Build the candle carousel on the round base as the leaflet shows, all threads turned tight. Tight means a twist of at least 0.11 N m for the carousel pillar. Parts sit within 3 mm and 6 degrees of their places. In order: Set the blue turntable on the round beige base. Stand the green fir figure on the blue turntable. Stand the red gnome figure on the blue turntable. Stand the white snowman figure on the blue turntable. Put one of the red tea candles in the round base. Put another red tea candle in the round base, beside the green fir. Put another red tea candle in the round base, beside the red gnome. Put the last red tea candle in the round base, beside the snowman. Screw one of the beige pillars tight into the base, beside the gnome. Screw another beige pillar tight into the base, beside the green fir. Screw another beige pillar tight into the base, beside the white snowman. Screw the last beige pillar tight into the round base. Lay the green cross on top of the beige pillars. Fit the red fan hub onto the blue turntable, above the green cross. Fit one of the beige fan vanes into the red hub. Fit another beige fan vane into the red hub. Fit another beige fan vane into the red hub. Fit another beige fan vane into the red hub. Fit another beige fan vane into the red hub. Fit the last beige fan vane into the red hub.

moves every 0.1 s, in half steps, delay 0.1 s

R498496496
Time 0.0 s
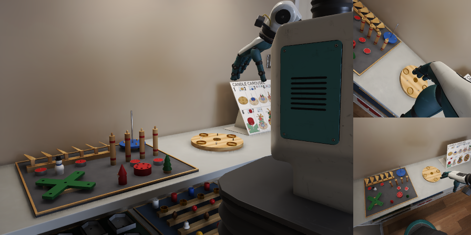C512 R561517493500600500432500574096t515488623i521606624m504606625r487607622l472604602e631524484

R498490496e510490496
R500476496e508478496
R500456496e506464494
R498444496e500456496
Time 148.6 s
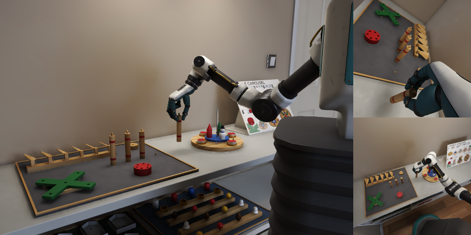C512 R503560537500600501403501474012t515532624i524558625m506561625r490542556l478541552e582542500

B513460499
B511469499
B506485500
hold
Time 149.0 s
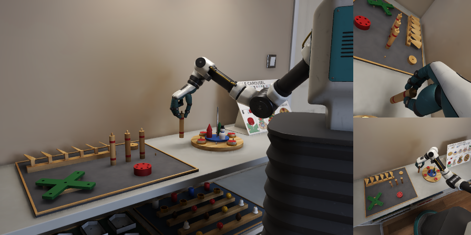C512 R506562558500600499403500475012t515532624i524558625m506561625r490542556l478541552e584542517

hold
hold
hold
hold
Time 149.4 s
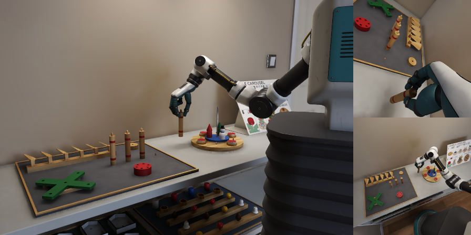C512 R505560554500600501403501475012t515532624i524558625m506561625r490542556l478541552e584542517

hold
hold
hold
hold
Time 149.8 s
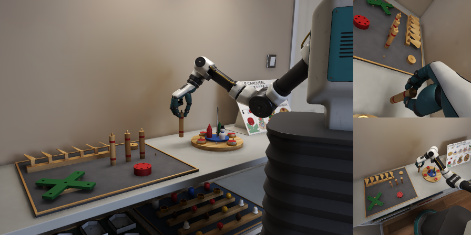C512 R505561557500600500403500475012t515532624i524558625m506561625r490542556l478541552e584542518

hold
R529498515500494500500
R560498533500488500500
R588498548500482500500
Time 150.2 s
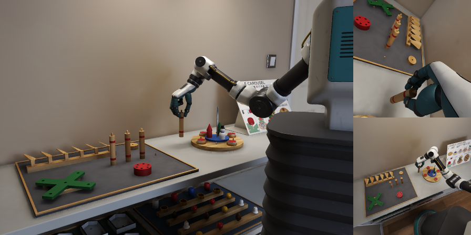C512 R507561557500600500404500473012t515532624i524558625m506561625r490542556l478541552e586542518

R597500551500478500500
R586506546500480498500
R566510535498486498500
R535508516498492500500
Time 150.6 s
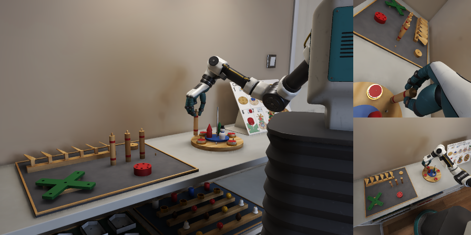C512 R522562566501600500407501462012t515532624i524558625m506561625r490542556l478541552e601537529

R514502505
hold
hold
hold
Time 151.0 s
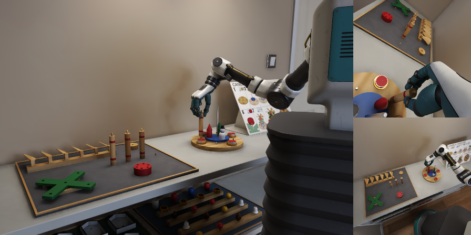C512 R528564569501600499409500458012t515532624i524558625m506561625r490542556l478541552e605535530

R502498496
R502500496500500498500
hold
R500500498
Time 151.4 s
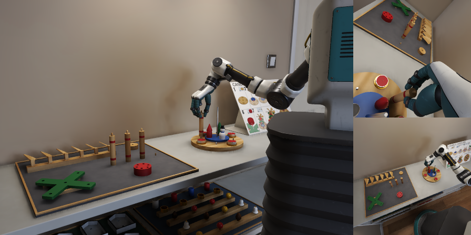C512 R529564569501600499409501458012t515532624i524558625m506561625r490542556l478541552e605536530

R500502498
R502502496
R502502496
hold
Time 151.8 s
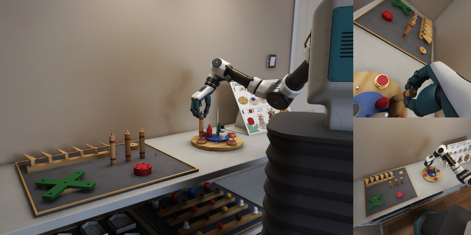C512 R529565569502600499409501458012t515532624i524558625m506561625r490542556l478541552e605536530

R500500498
hold
hold
hold
R502498496
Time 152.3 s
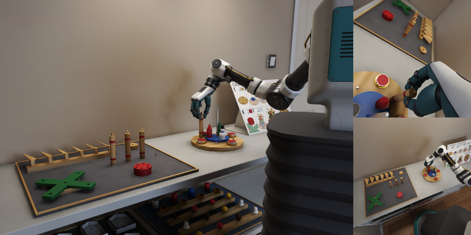C512 R529566569502600499409501458012t515532624i524558625m506561625r490542556l478541552e605536530

R502502496502506500500t502509497r500501499l500501499
R502502498502540500500m500495499
R502500498502578500500t502508498
R502496498502602500500t501508498m499496499
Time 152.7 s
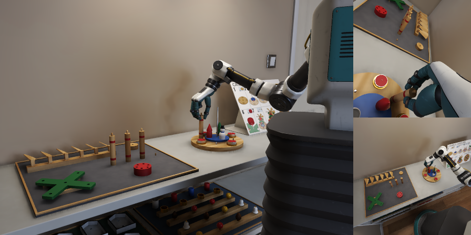C512 R529567569502600500404502473012t516532624i524558625m507560625r490543556l478542551e607537529

R502496498502606500500
R500498498502606500500
R500498498502610500500t501507498
R500496498502616500500
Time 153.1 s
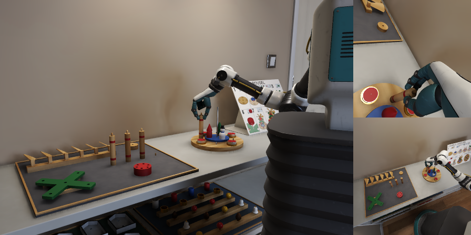C512 R528566569501600499410502544012t516532624i524558626m506560625r490543556l478542551e614545523

R500496498502618498500
R500498498502618498500
R500498498502620498500
R502496498502622496500
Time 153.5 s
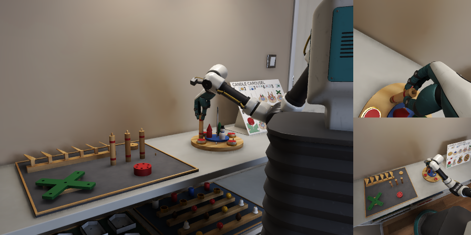C512 R528567569500600499469501595012t516532624i524558626m506560625r490543556l478542551e597555507

R502496498502620496500
R502496498502594496500t500505499i499497499m500498499
R502496498502510498500t500501500i500499500m500499500
R502496498500430498500t500498500i500502500m500502500
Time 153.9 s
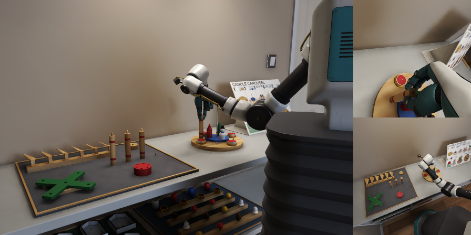C512 R528566570501600499538500593012t516532624i524558626m506560625r490543556l478542551e577550500

R504496496500386500500t500497500i500503500m500503500
R504496496500378500500
R502496496498378502500
R500496496498380502500t500502500
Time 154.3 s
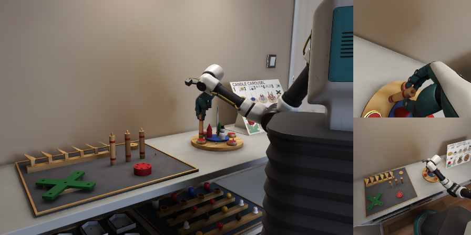C512 R529567570502600500477501597018t516529624i524562626m506563625r490543556l478542551e591555504

R498496496498380502500
R500494496498382502500
R500492496496386502500
R502494496496390502500t499501500i499498499m501497499r500498505l501498504
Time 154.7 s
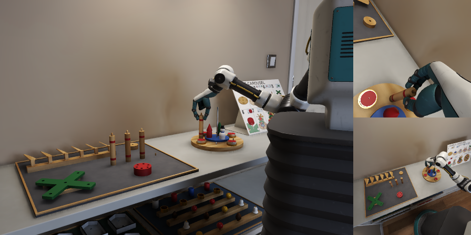C512 R529567570503600500409502542017t516531624i524562626m506563626r490543556l478542551e612549519

R500494498496392502500t499504500m501495499r500498510l501497509
R500494498498392502500m501498500
R500492498498410504500t500504500i500499500m500501500
R500492496498448504500t500502499i500497499m500499499
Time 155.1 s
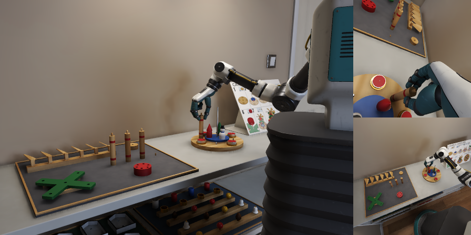C512 R529567570503600500404503471014t515532625i524562625m507561625r490540565l479539559e610539529

Rt500506498i499495499m500496498r500500498l500500498
Rt500505498i499496499r500500497l501500497
Rt500506498
Rr500500497l501501497
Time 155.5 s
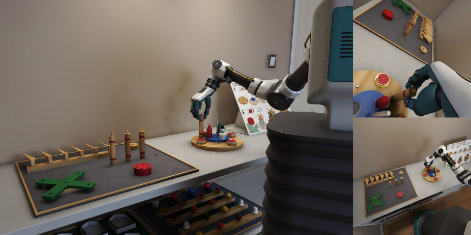C512 R529567570501600500409501458014t515533624i524561625m507561625r490541563l479539557e605536530

Rr500500497
Rl500500498
Rr500501498l500501498
hold
hold
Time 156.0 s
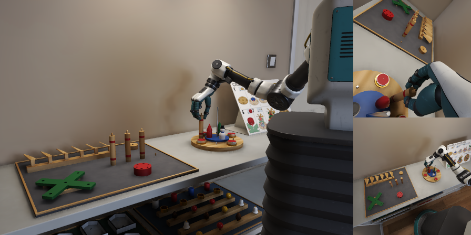C512 R529567570501600500409501458014t515533624i524561625m507561625r490541560l479540554e605536530

R502494498500540500500
R502494498502580498500
R504494496502604500500
R502494496502606500500t501507499i499496499r500501499l500500499
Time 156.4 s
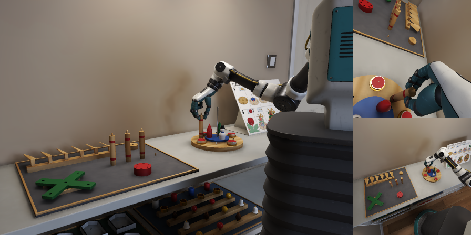C512 R529567570502600499402502482013t515533624i524561625m507561625r490541559l479541553e611539529

R500496496502606500500m499496499r500501498
R498496496502610500500t501507498i499495498m499495498l500501498
R500496496502614500500r500501498
R500496498502618500500t502508498m500496499
